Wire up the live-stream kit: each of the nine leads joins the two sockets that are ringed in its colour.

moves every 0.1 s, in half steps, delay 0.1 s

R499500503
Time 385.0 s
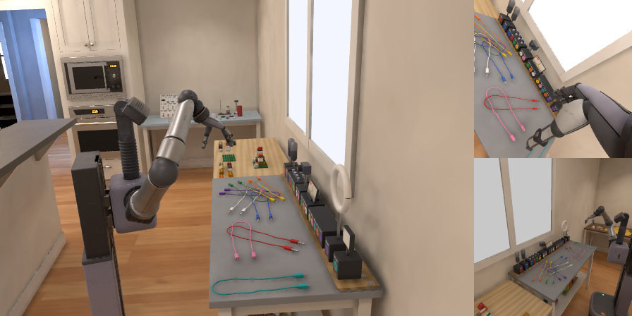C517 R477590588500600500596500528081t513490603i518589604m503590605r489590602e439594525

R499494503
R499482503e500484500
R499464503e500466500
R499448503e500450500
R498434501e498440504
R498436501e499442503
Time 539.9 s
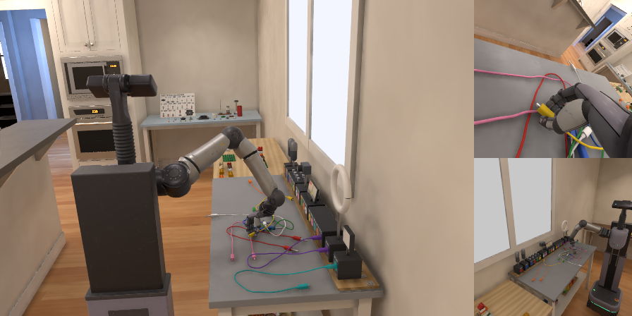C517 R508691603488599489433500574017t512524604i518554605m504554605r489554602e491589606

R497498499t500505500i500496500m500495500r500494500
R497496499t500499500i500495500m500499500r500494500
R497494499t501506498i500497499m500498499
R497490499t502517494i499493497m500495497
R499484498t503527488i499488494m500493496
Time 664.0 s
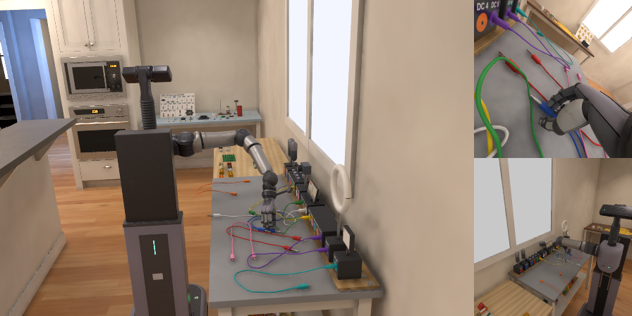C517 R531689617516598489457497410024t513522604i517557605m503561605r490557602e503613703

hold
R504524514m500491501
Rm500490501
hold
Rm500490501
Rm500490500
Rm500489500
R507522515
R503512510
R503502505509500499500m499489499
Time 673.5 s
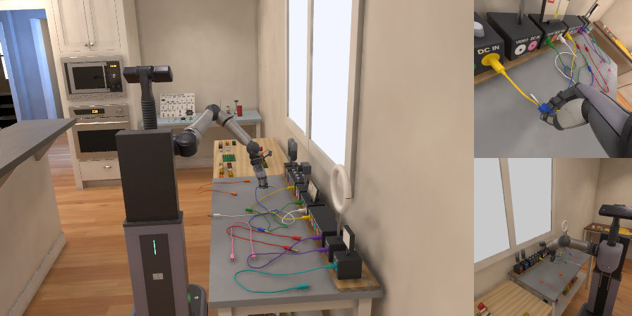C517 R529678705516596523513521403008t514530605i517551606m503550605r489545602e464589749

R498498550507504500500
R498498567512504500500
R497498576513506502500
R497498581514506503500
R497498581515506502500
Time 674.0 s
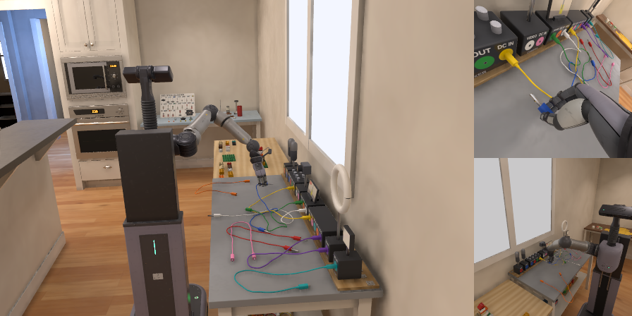C517 R529678717516594529510527404008t514530605i517551606m503550605r489545602e459590752

R497498581514504501500
R497498581514506501500
R497498581514506501500
R502498581514506501500
R507498573514506501500e493514509
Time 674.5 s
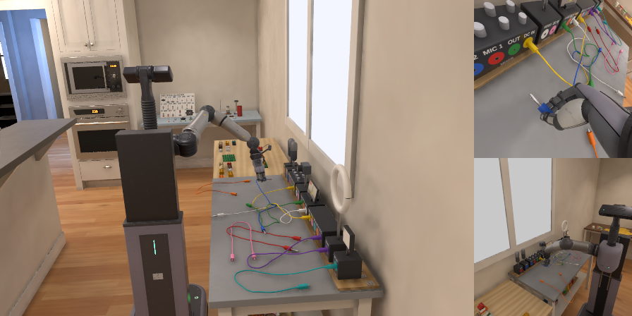C517 R529678735517591537506537407008t514530604i517551606m503550605r489545602e455590754

R519498543e508512502
R527498510507502500500
R528498485
R524498478
R516498484
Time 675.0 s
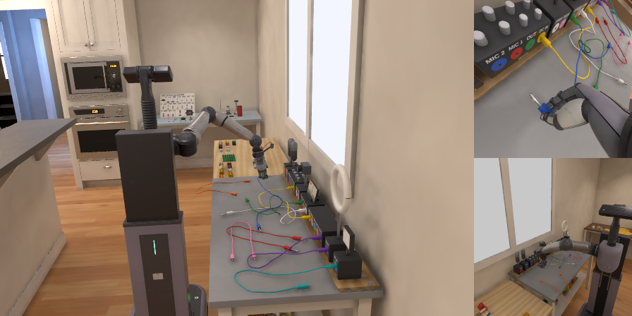C517 R533678741517589542504542409008t514530604i517551606m503550605r489545602e459592753

R508498490
hold
R501498497
hold
hold
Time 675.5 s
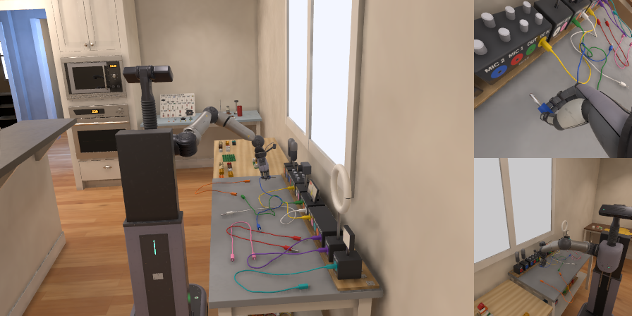C517 R535678739517589542504542410008t514530605i517551606m503550605r489545602e461592753

hold
R518504499501496497500
R538512498503490493500
R562520498507486491500
R573524498507484489500
R569518498507486491500
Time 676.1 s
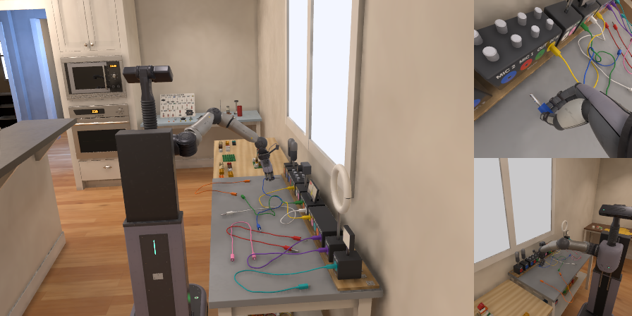C517 R544681739518587546512544411008t514530605i517551606m503550605r489545602e468594750

R556512499503490493500t501522491i500485494
R539504500t501521492i500486495
R526500501
hold
hold
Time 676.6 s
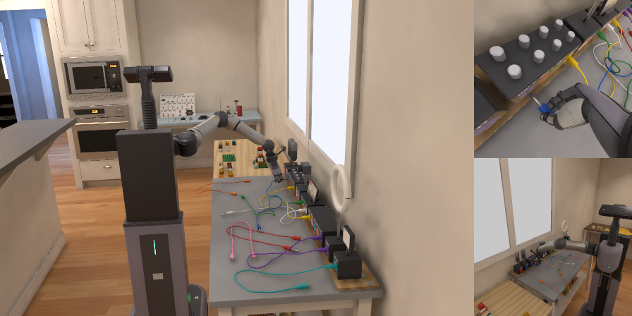C517 R553683739518586548517545412008t514530605i517551606m503550605r489545602e474598747

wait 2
R499498498
R502498499503500501500
R504498500
R507498500
R510498501
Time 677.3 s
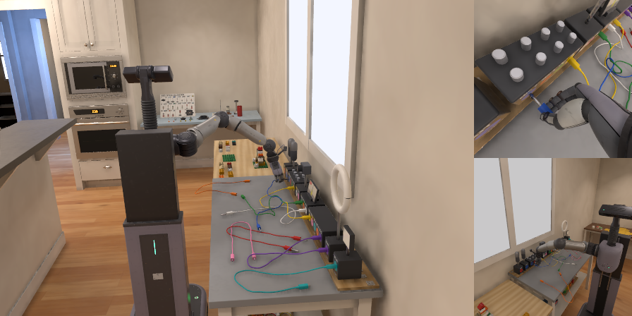C517 R554683739518586549517546413008t514530605i517551606m503550605r489545602e475598746

R512498500
R512498500
hold
R502498499
hold
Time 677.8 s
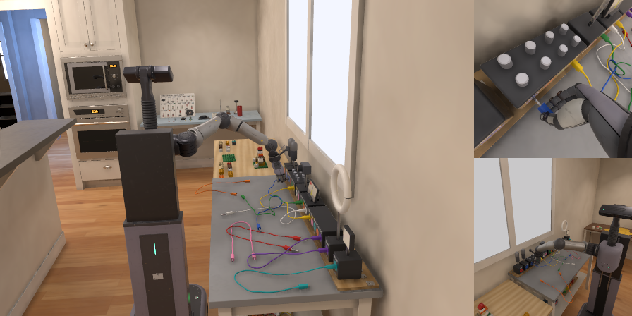C517 R556683739517586549517546413008t514530605i517551606m503550605r489545602e476599745

hold
R500498500t502526489i499483494m500492497
R504498500500498500500t502526488i499483493r501497499
R510500501t502527488i500482493
R513500499
R516498500t503530485i500480492m501491496
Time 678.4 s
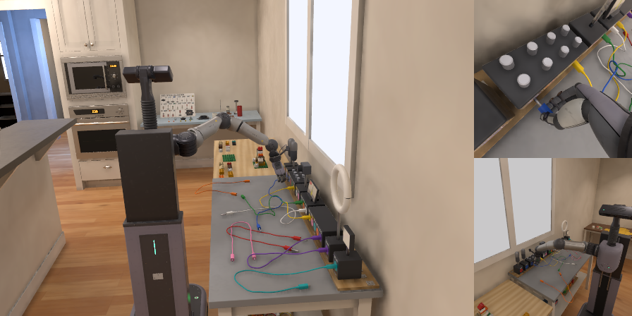C517 R557683739517586549518546413008t514530605i518551606m503550605r490544602e477600745

R517498501t503533482i498478490m501490495r500496498
R516496504t504536479i497477489m501489495
R517496506499500498500i495477489m501489495
R519498505
R521498504i499476489
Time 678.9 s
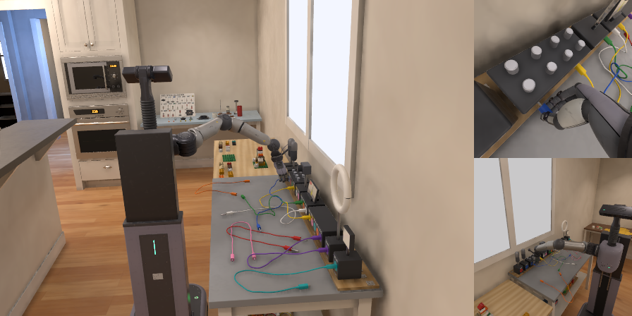C517 R559682740517586548517546413007t513530605i518551606m503549605r489544601e479602744

R524498504
R521498504
R522498505
R522498505
R525498506
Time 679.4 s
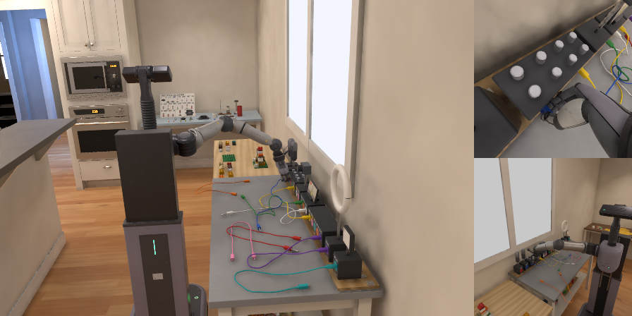C517 R562682740516586548517546413007t512530604i517551606m502550606r489544602e481604742

R527498507
R530498508
R533498508
R534498510
R539498511
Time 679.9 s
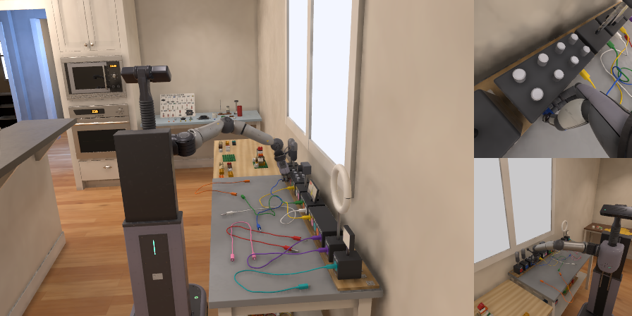C517 R563682740515586548516546412008t508530604i516551606m502550606r488546602e483605741

R505506501500500500500
hold
hold
hold
hold
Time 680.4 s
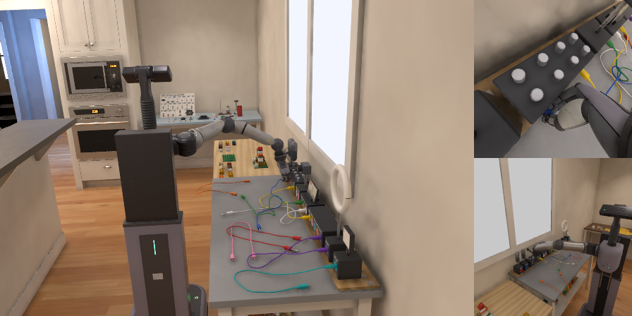C517 R563682740515587548515546412008t509529604i517550606m503549606r489545602e482604742

hold
R500504500
R493504500
R492504498
Rt507537480
hold
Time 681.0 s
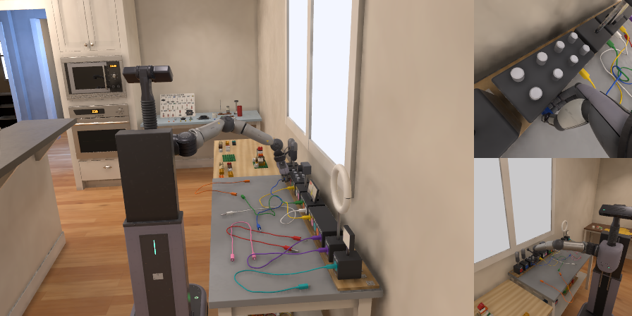C517 R562683740515586548516546413008t511529605i517550606m503549605r489544601e481603742

hold
R496504500t504530486i499482492m501492496r501498499
Rt501511497i500494498m500497499r500499500
Rt500499500i501501500m500501500r500501500
Rt500498500i502503500m500502500r500502500
R496502500t500498499i501504500m500504500r500504500
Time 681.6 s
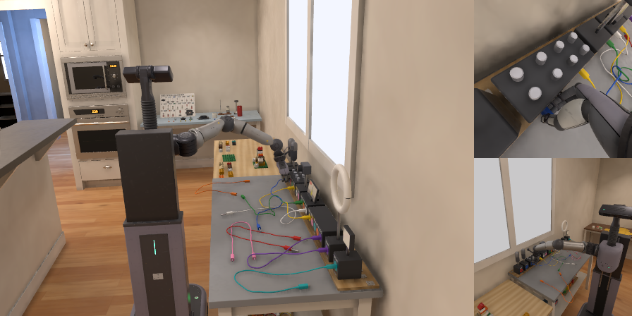C517 R562683739516586548516546413010t511527605i516551606m503549606r489544602e481603742

R493496497t500497499i500504500m500505500r500505500
R482482490t501494500i500505500m500505500r500510500
R465468484500498500500t501495500i500503500
R433456482496492500500t501498500
R404452483488486500500t501501500i501500500
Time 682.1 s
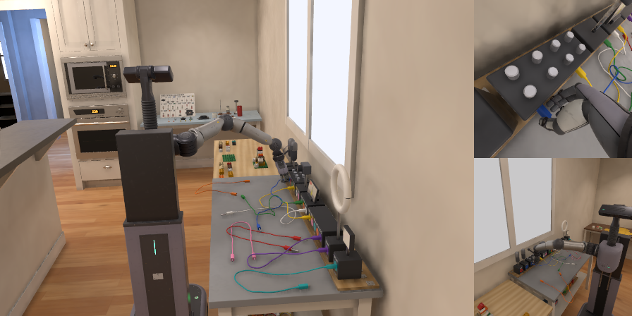C517 R558680738515587548516546413023t512521605i517557606m503556606r489555602e477597744

R380460495480476498500
R369472507475466497500i500499499
R362484515471462494500e372466547
R363490517471460494500e366478541
R379494517473464493500
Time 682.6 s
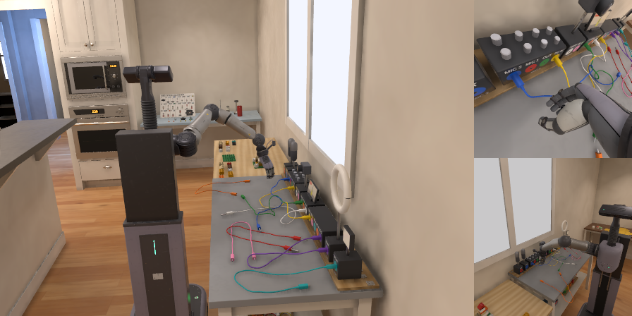C517 R533674738509593537535532412021t512522605i517556605m503556606r489556602e453586753

R401494513478470495500
R437496508486482497500
hold
hold
hold
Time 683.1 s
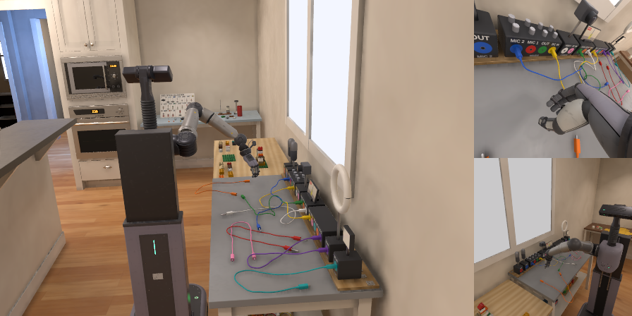C517 R518674740507596527550520416021t512522605i517556605m503556606r489556602e439586756

R497498499
hold
B497500500
B487500500
B472500500
